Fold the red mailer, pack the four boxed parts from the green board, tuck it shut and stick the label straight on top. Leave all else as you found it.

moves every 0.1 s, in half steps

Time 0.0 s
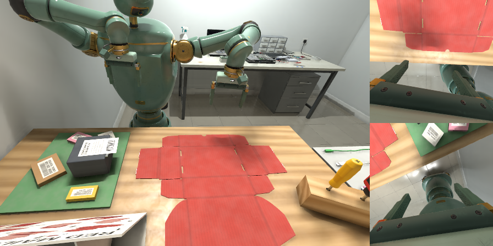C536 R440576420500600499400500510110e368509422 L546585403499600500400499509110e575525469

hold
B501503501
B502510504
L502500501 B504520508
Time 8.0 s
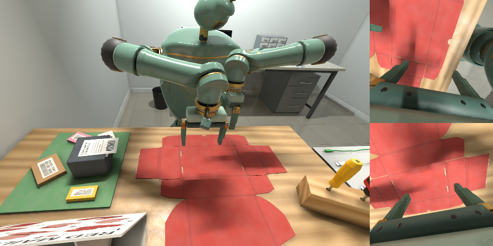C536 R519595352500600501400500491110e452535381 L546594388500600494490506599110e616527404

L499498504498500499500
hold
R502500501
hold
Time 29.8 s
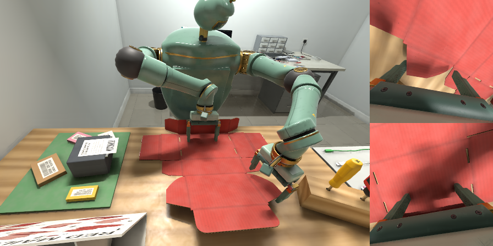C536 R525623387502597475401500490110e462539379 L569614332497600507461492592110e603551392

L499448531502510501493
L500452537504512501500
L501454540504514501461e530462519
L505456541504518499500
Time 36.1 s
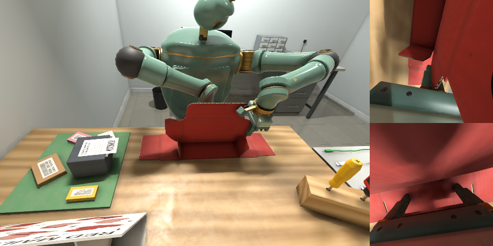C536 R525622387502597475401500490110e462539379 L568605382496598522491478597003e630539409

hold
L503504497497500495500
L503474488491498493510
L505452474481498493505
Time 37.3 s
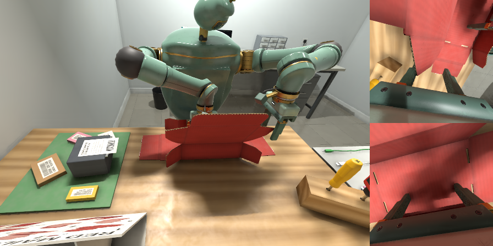C536 R525622387502597475401500490110e462539379 L577588364500600500490500599060e630532411

L562502486
L540504493
L513502498
hold
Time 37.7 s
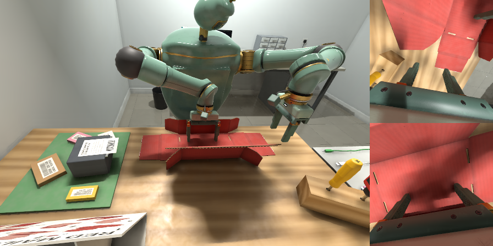C536 R525623387502597475401500490110e462539379 L584588362500600500490500599060e634534415

L501502498
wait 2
R499518496
R500518494 B498500500
R499518489 B496500500
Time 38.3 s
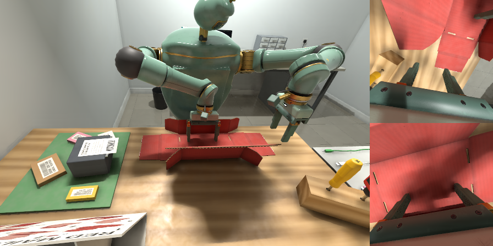C536 R525623387502597475401500490110e462539379 L584588363500600500490500599060e634534415

R500518485 B495500500
R501518484 B493501500
R500518479 B491501500
R501518475 B490500500
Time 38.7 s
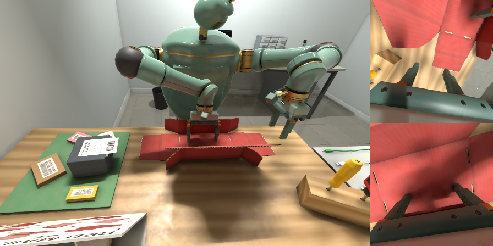C536 R525623387502597475401500490110e460540382 L584588366500600500490500599060e634534418

R501518473 B488500500
R502518471 B487501499
R501518469 B486501499
R501518467 B485501500
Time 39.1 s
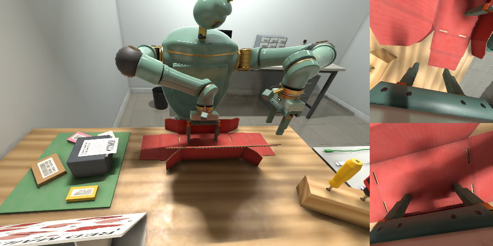C536 R525623387502597475401500490110e459541387 L584588372500600500490500599060e634534423

R501518467 B485501500
R502518465 B484501500
R502518465 B484501500
R501518467 B484500499
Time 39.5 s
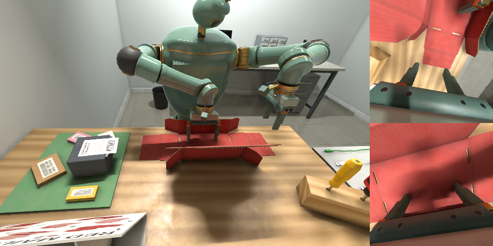C536 R525623387502597475401500490110e457543394 L583588379500600500490500599060e634534430

R501518467 B485500499
R499518468 B485501500
R499518468 B485501500
R499518473 B487501500
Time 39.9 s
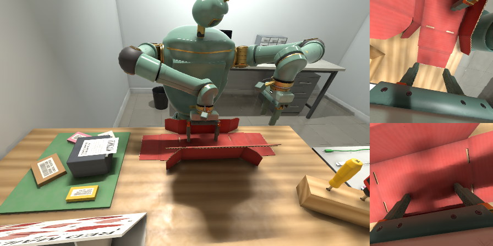C536 R525623387502597475401500490110e456544401 L583588386500600500490500599060e633534437

R499518475 B488501500
R500518477 B489500499
R499518481 B491500499
R498518485 B492501500
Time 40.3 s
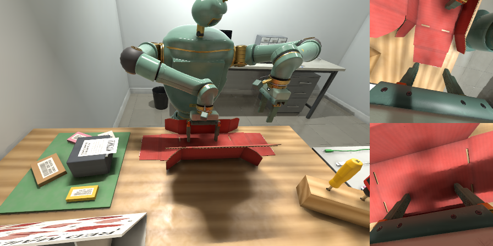C536 R525623387502597475401500490110e456545405 L582588390500600500490500600060e633534441

R498518487 B494500500
R498518491 B496500500
hold
hold
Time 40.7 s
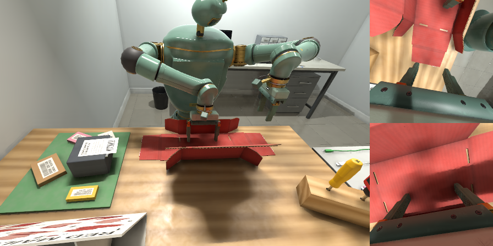C536 R525623387502597475401500490110e456546407 L583588391500600500490500600060e633534443

hold
R493480496504500499500 L502512478507472512490
R485462494510500501494 L504522457512442524480
R476472489518502501500 L504522451513432529500
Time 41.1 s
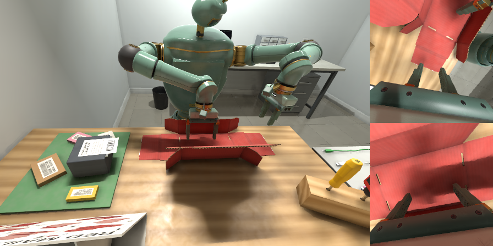C536 R523618385502598480401500489104e454544407 L583591385488599505463491593040e632536442

R466490488525502501496 L504522451513432529490
R460500487527500501500 L504522449514432531500
R463502485526500503500 L503524447514432531490
R479502492516500502500 L505522445513432529500
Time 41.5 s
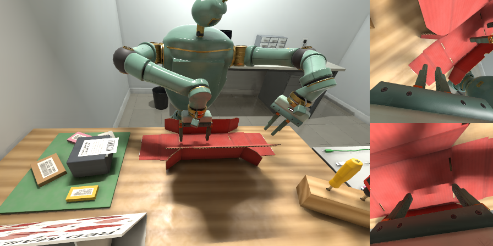C536 R515618382500600499400500490100e449546408 L584596373464593504427469561020e631542439

R494500498 L505520445513432529490e500538492
R498498501500500500500 L505520445513432529500e504552495
L506522443513432529490e504560495
R500500500 L506524441513432529500e502552499
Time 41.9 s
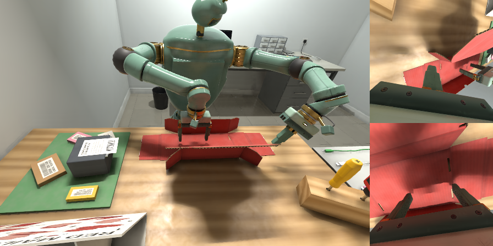C536 R515618382500600500401500490100e448546408 L585601361446583491416447515000e631552437

L507520446511436526500e502544501
L505510466506460516500
L501502488500484506500
hold
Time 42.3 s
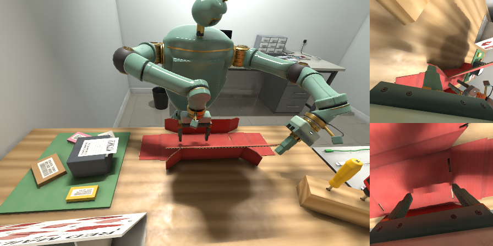C536 R515618382500600500401500490100e449546408 L586603355441578480422439492000e631558437

L499500502
hold
hold
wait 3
L499498504
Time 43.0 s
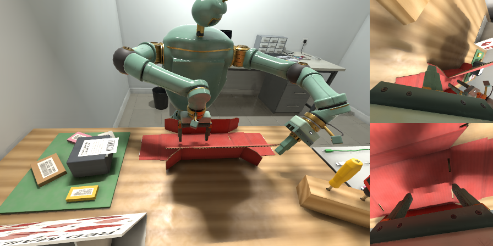C536 R515618382500600500401500490100e449546408 L586603355441578480421439492000e631558437

hold
L499498504
L499498502
hold
R499502502 L498500499
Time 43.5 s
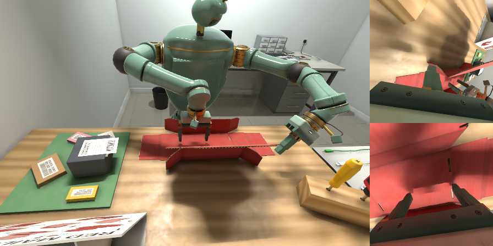C536 R515618382500600500401500490100e449546408 L586603355441578480421439492000e632558437

R499512502 L493522490500500506500
R499524502 L488548478499500510500
R499526502 L484560475499500510500e469554479
R498518501 L477554477497500510500e466560480
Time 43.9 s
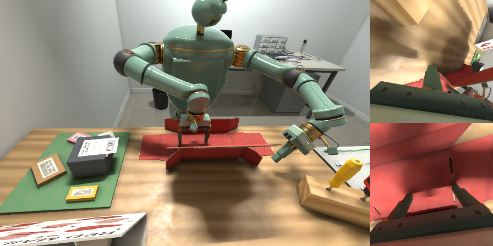C536 R515622382500600500401500490100e449549407 L584611351436575480425434492000e627565434

R499512502 L461542485498500506500
R499510502 L445528495
R499512502 L457516519495496496500
R499516502 L479508544491492493500
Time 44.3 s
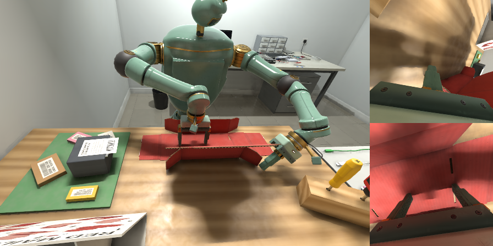C536 R515623382499600500401499490099e449549407 L574618351435573478426433493000e625572433

L492500558490490493500
L484502564492494491510
L478508564495496482507
R499502498500500500500 L500500492500500500510 B500500500
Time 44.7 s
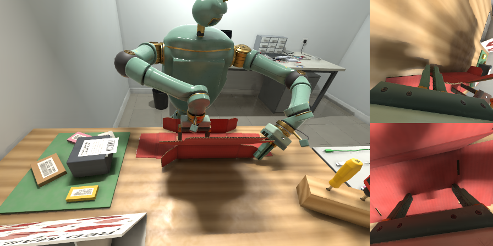C536 R515623382500600500400500490100e449549407 L574618363444577469421439492004e638569444

hold
hold
hold
hold
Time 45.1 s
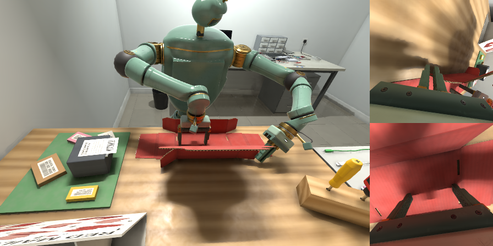C536 R514623382499600499401499490100e449549407 L575617359440574470424436492010e635570442

hold
R499494502 L499500487505506504507
R497486503 L498502477509510507497
R486488504501504498500 L497502474509512507500
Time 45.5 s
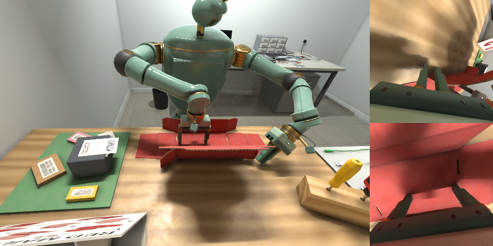C536 R514622382499600500401499490100e449548407 L575618356437574475425434493013e632571439

R478496510501506498500 L497500474509512507487
R483504508 L492500477507510504500
R493508502502502501500 L485500481504506501500
R499510502 L478498481502502501500
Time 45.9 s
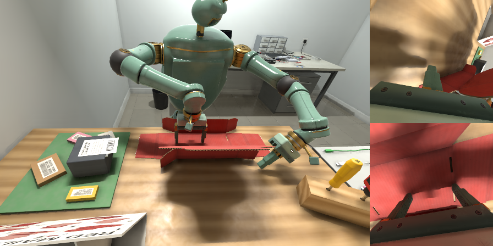C536 R511623383500600500400500493100e445548408 L573618351433573484427432495000e622572431

R499510502500500500500 L477498485502502501500
R499510502 L484498491
R499512502 L495500496
R499514502
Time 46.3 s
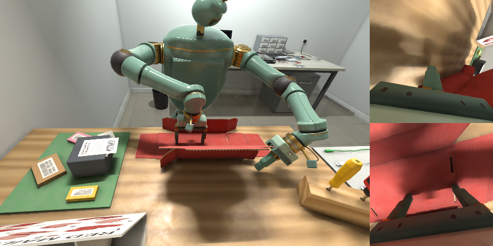C536 R511623384499600500400499493100e446549408 L570618349433573485427432495000e617571428

R499516502
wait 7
L501500498
L501500496
hold
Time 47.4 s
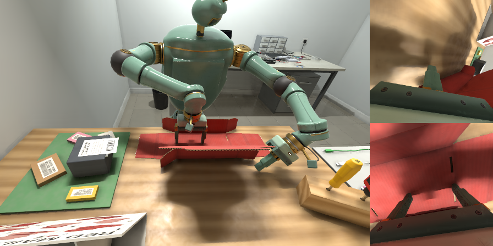C536 R511623384499600500400499493100e446549408 L570618349433573485427432495000e617572428

hold
hold
R499520502 L503500511
R499522502 L506500523498498499500
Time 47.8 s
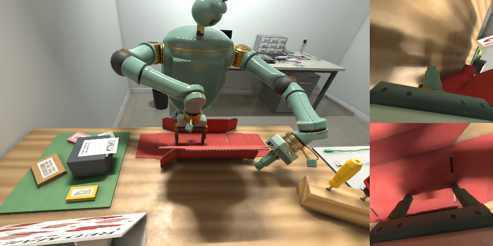C536 R511623384499600500400499493100e446549408 L571618350433573484427432495000e618572429

L509502526496496499500
L509502526497496497500
L509500527495496496500
L506500529493494494510
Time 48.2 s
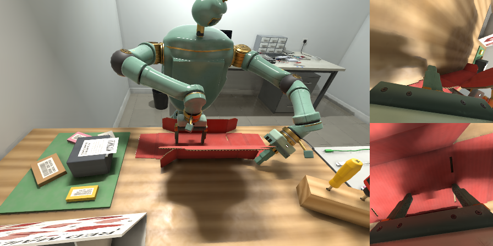C536 R511623384499600500400499493100e446549408 L573618357436574479425434495000e628572436

L498502537492492483507
L487502546491492473504e539464530
L484500549492494469500e526456518
L485498546499498466507
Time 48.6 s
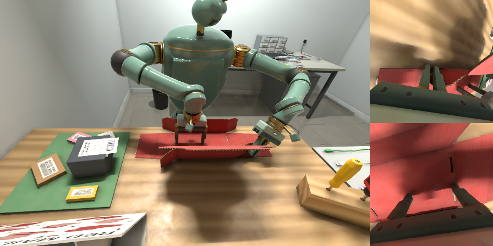C536 R511623384499600500400499493100e446549408 L570618367453584471414450494016e636566442

L487498540505500466500
L488498536512502466511
L481498530516504467500
L474496524517506469503
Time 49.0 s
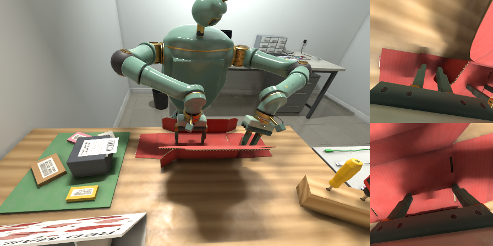C536 R511623384499600500400499493100e446549408 L567618375475595479404474493030e632557438

L462496516519504470500
L452494507520502472500
L444496492514502481500
L441498475
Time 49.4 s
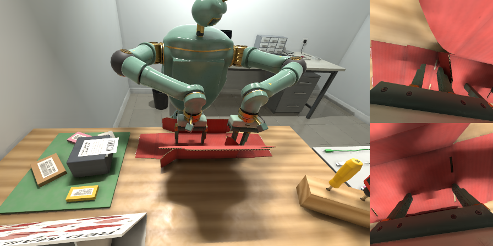C536 R511623384499600500400499493100e446549408 L556617375492599490401491493030e617551428

L449500461
L459500453
L476500466500500500500
hold
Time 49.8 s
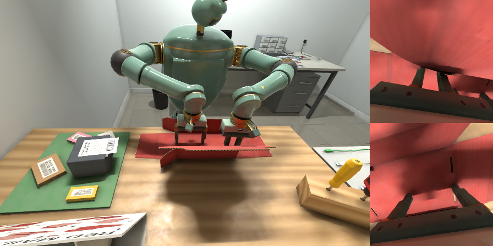C536 R511623384499600499400499493100e446549408 L549617369492599492401492493029e606552422

hold
L504500499499500502500
R499522502 L526494526508500502500
L553488555516500501500
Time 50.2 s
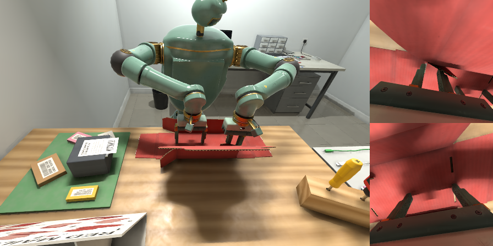C536 R511623384499600500400499493100e446549408 L553616373492600495401491493030e608552423

L572478554513502498500
L575470542506500493500
L558460552504500493500
L535454568504500493500
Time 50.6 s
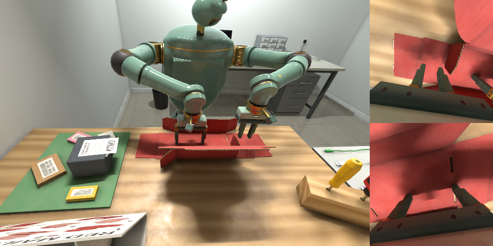C536 R511623384499600500400499493100e446549408 L566608384496600499400496493030e622546431

L522452577502500492500
L514454581502500494500
L509470586503500497500
L501490592
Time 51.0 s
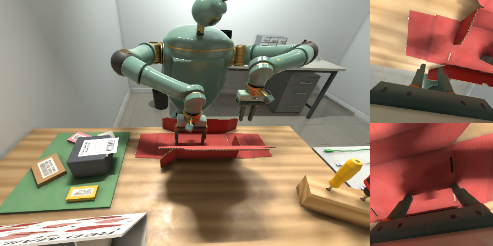C536 R511623384499600500400499493100e446549408 L569600403499600499400499493030e630538439

L497502593
L494514588
L496546559
L498572529
